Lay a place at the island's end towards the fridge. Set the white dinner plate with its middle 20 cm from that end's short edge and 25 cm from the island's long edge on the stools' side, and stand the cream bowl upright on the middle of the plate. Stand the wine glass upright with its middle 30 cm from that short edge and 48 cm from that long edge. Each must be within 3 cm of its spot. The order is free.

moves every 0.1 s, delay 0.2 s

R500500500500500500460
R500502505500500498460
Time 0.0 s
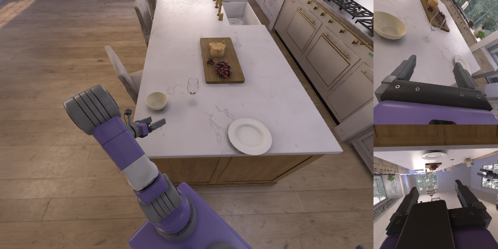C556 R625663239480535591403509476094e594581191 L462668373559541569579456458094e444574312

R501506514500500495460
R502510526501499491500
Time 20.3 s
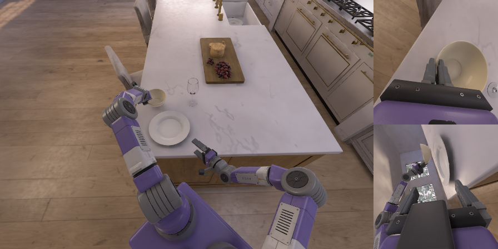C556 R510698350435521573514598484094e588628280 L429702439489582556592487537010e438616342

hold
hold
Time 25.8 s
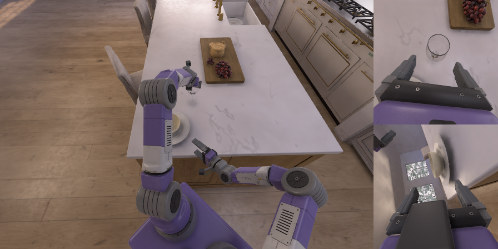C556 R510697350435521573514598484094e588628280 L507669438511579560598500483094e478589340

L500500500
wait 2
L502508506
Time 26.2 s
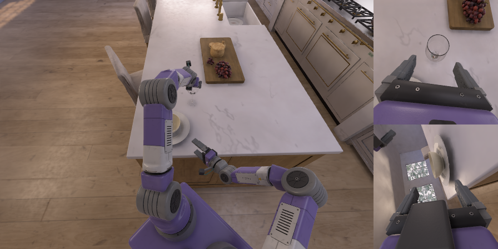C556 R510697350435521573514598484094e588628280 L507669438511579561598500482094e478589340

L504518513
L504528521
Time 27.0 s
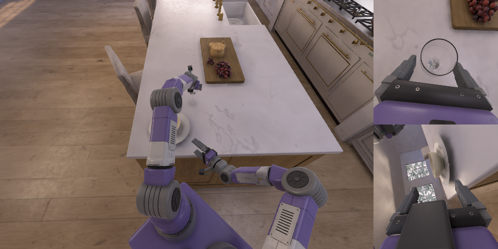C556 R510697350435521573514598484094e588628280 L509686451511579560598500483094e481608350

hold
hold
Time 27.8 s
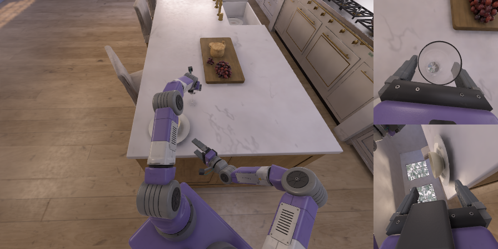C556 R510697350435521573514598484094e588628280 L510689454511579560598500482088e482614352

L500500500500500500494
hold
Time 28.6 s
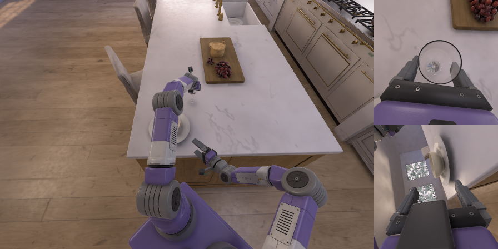C556 R510697350435521573514598484094e588628280 L510689453511579560598500482079e482614352

L500484499
L501491500
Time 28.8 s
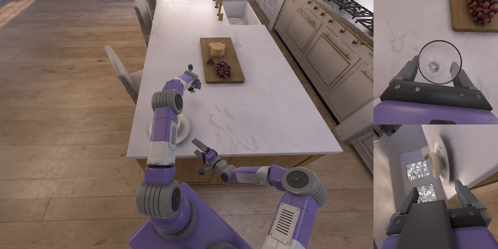C556 R510697350435521573514598484094e588628280 L510686453511579560598500483079e482612351

hold
L500500500
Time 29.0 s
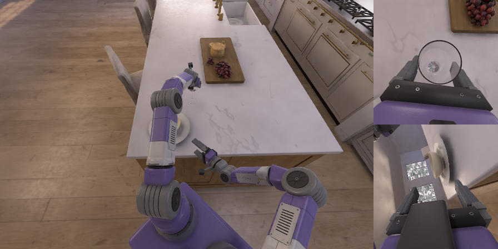C556 R510697350435521573514598484094e588628280 L510682453511579560598500482079e481610351

hold
L500499498
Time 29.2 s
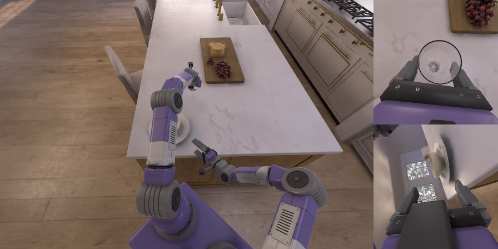C556 R510697350435521573514598484094e588628280 L510681453511579560598500482079e481610351

L504499492500501500500
L510500483500502500500
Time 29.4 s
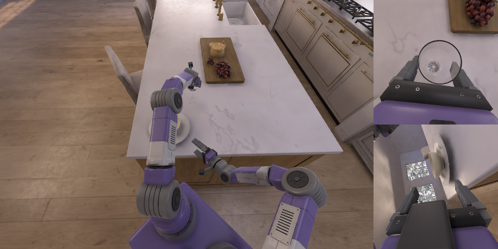C556 R510697350435521573514598484094e588628280 L510681453511579560598500482079e481610351

L517500470500504501500
L522499461500505500500
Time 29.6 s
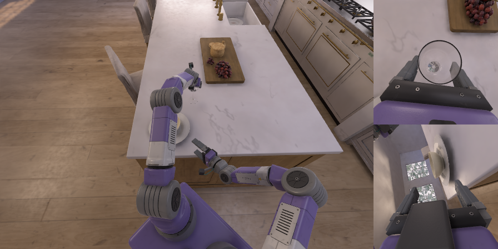C556 R510697350435521573514598484094e588628280 L511681452512579560598500482079e481608350

L524500457500505500500
L523501457500506500500
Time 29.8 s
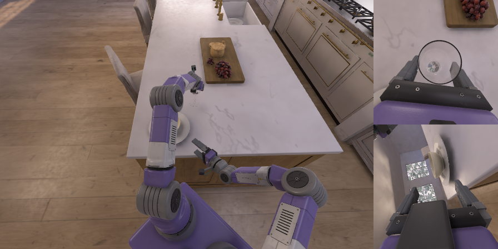C556 R510697350435521573514598484094e588628280 L515682444513579560598500478079e482603348

L519503464499505500500
L514506472499503500500
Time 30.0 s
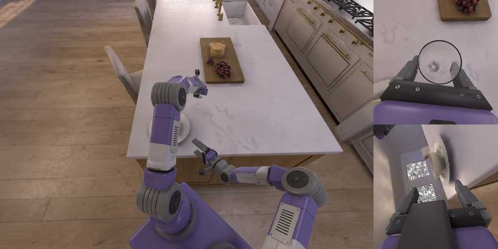C556 R510697350435521573514598484094e588628280 L521682435516578560597500474079e485595344

L510510482500502500500
L506513490
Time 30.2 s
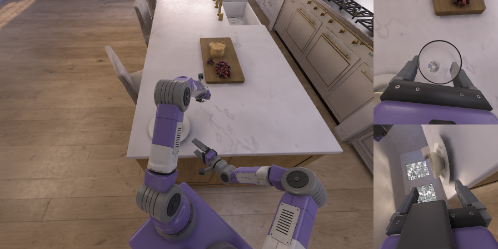C556 R510697350435521573514598484094e588628280 L524682427518579559596500471079e489590340

L502514496500501501500
L500512499
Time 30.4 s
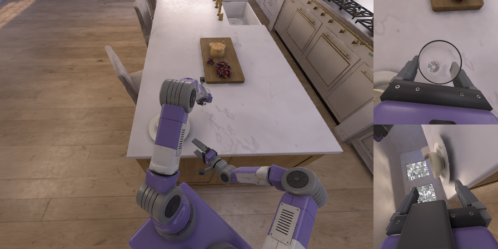C556 R510697350435521573514598484094e588628280 L526684424519579559595499470079e493589338

hold
L501501500
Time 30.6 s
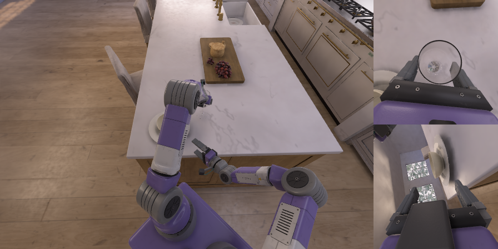C556 R510697350435521573514598484094e588628280 L526688423519579559595500469079e496590338

hold
L500500500
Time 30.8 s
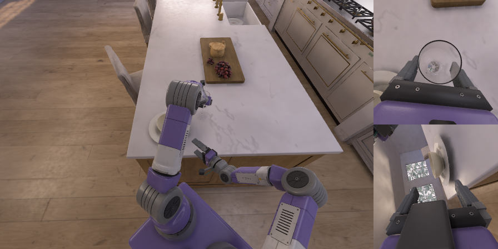C556 R510697350435521573514598484094e588628280 L526689423519579559595500469079e497590338

L500500500500500500516
hold
hold
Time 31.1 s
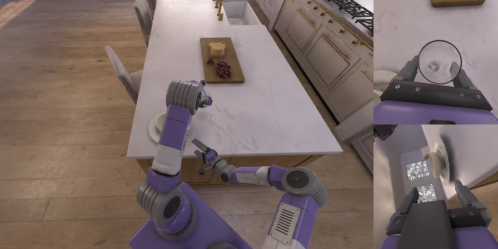C556 R510697350435521573514598484094e588628280 L527689423519579559595500469079e497591338

hold
hold
hold
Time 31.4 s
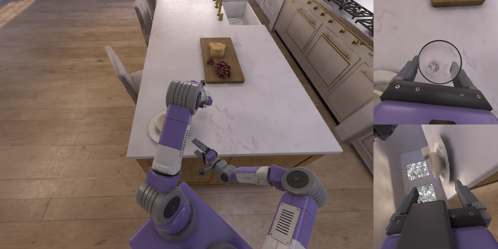C556 R510697350435521573514598484094e588628280 L527689423519579559595500469079e497591338

L499499499
L498493494
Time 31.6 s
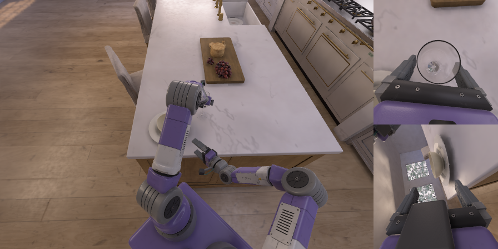C556 R510697350435521573514598484094e588628280 L527689423519579559595500469094e497591338

L496483487
L494471480
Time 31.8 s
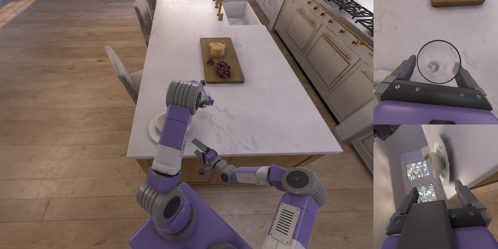C556 R510697350435521573514598484094e588628280 L526689423519579559595500469094e497590338

L492463473
L490459470
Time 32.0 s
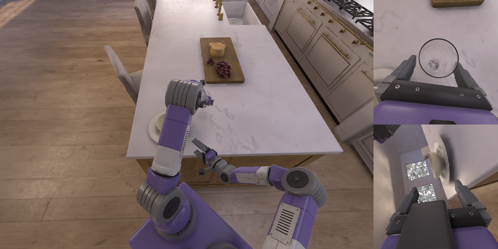C556 R510697350435521573514598484094e588628280 L526685420519579559595500469094e497587335

L490459470
L491462475
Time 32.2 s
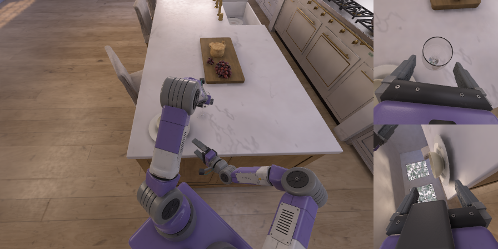C556 R510697350435521573514598484094e588628280 L524680417519579559595500469094e494580329

L493466480
L496475486
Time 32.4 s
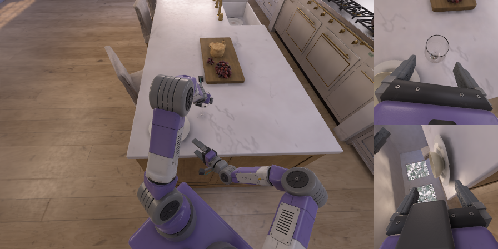C556 R510697350435521573514598484094e588628280 L522668408519578559595500469094e489572322

L498484491
L499493496
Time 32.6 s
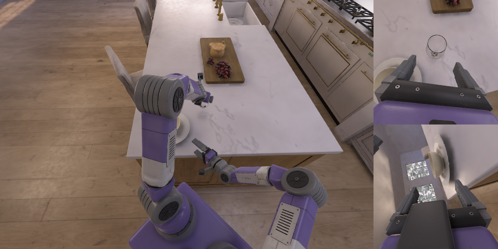C556 R510697350435521573514598484094e588628280 L520661404519579559595500469094e482568317

hold
hold
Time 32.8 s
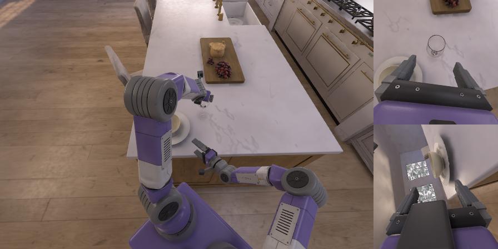C556 R510697350435521573514598484094e589628280 L520657402519579559595500469094e479567314

hold
hold
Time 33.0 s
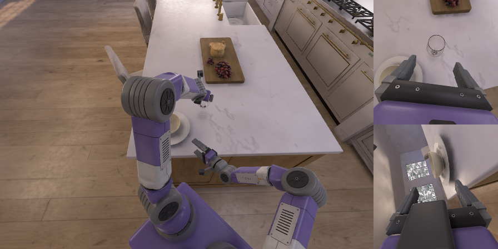C556 R510697350435521573514598484094e588628280 L519656401519579559595500469094e479566314

hold
hold
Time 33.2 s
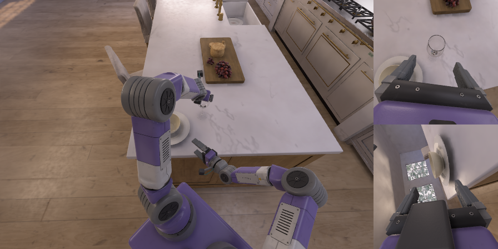C556 R510697350435521573514598484094e588628280 L519656401519579559595500469094e479566314

hold
hold
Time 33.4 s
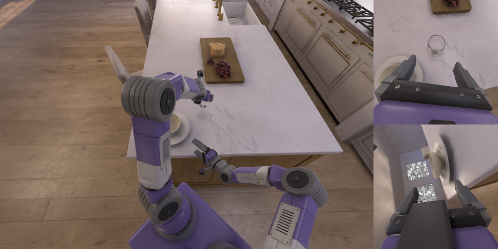C556 R510697350435521573514598484094e588628280 L519656402519579559595500469094e479566314

hold
hold
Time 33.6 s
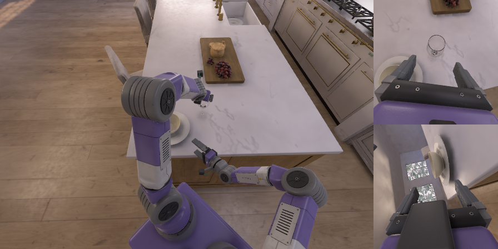C556 R510697350435521573514598484094e588628280 L519656402519579559595500469094e479566314

done
